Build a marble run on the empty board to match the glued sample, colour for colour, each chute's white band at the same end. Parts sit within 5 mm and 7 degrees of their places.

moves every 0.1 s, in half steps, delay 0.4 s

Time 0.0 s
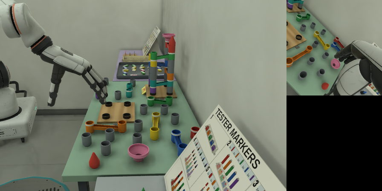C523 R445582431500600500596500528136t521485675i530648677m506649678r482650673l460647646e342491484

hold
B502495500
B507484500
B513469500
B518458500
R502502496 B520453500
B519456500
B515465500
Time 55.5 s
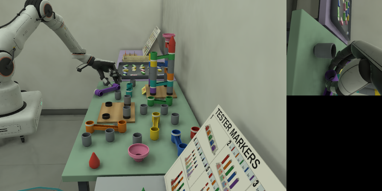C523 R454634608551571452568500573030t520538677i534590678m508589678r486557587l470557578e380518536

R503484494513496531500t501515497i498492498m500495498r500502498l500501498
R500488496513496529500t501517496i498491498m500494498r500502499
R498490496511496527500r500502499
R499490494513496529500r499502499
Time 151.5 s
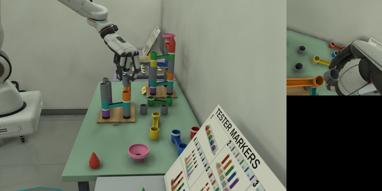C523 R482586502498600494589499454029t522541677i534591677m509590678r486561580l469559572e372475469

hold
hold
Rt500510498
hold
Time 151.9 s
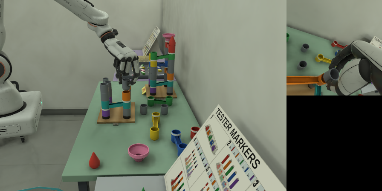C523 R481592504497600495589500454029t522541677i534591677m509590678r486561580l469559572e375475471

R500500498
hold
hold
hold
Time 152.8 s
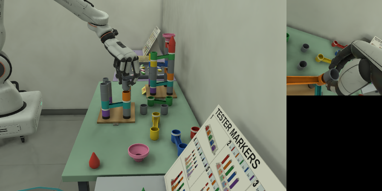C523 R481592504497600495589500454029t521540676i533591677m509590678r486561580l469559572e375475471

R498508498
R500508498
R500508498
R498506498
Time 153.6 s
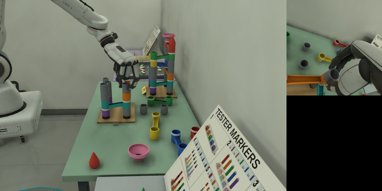C523 R481596504498600496589500454029t521540676i533591677m509590677r486561580l469559572e377476472

Rt501515497i499494499m500493498
Rt501511497i500495499m500495498
Rt500503499i500498499m500498499
R498500498t500499500i500501500m500501500
Rt500499500i500502500
Rt500498500i500502500m500502500
Rt500498500i500502500m500502500
Rt500494500i500506500m500507500r500499502l500499502
Rt500494500i500507500m500508500r500498506
Rt500495500r500498505l501497507
Ri500503500m500503500r500498509l501498505
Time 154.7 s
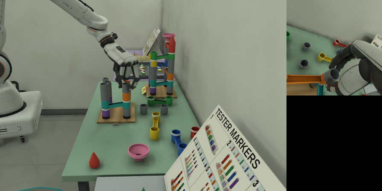C523 R481596504498600496589500454033t521538676i534593678m509592678r486561580l469559572e377476472

hold
Rr500499506l500500502
Rl500500502
R500494498r500500502l500500502
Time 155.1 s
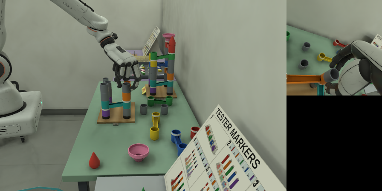C523 R481596504498600496589500454047t521532676i534601678m509601678r486559585l469556577e377476472

R500480498l501500502
R500462496l501500502
R507448489500496500500l501500502
R520444476500492500500l500500502
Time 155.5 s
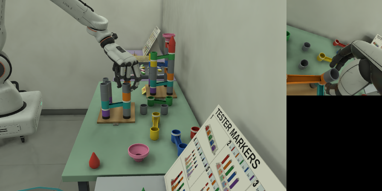C523 R481596504498600496589500454049t521531676i534601678m509601678r486557593l469556581e377476472

R543454454502488500500
R558472437502486502500
R567488426502484500500
R567500426502482498500
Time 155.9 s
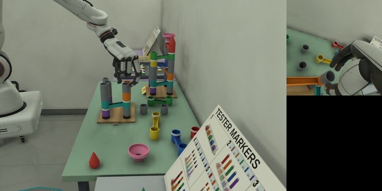C523 R483588502499600496590499456049t521531676i534601678m509601678r486557593l470556583e372475468

R565512426500482498500
R565518426500480498500
R563526428502480496500
R563530428502480496500
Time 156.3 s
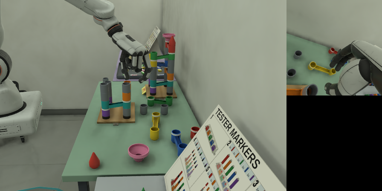C523 R495583489498600497594501466049t521531676i534602678m509601678r486557593l469556584e376475466

R563536430502480496500
R561540431502482496500
R559546433500482496500
R556552435500482496500
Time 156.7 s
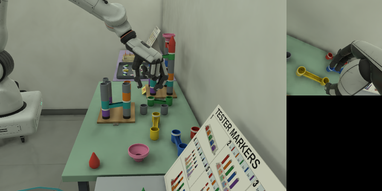C523 R508587475497600498598502479049t521531676i534602678m509601678r486557593l469556584e384477465

R554558439502482496500
R552562443502482496500
R543562452502486496500
R534560461500488496500
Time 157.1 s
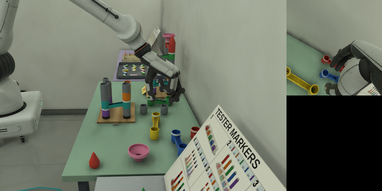C523 R522595460498600499600502495049t521531676i534602678m509601678r486557593l469556584e399482461

R523554474500492496500
R513546485500494496500
R507534493500496496500
R500522500
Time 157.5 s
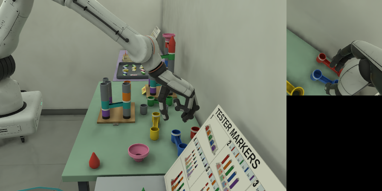C523 R534610446498600500600502509049t521531676i534602678m509601678r486557593l469556584e416494452

R498510502
hold
hold
hold
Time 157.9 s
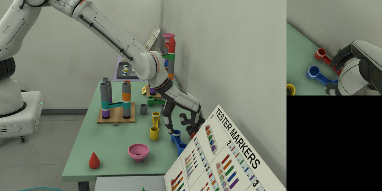C523 R537619443499600500599501514049t521531676i534602678m509601678r486557593l469556584e420498450

hold
R498498502
R498498504
hold
R498496502
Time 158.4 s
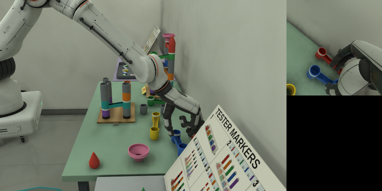C523 R537620443500600500599500514049t521531676i534602678m509601678r486557593l469556584e421498450

hold
hold
R496516500t500503500i500498500m500497500
R496532500t500505500i500496500m500496500
R496542500m500496500
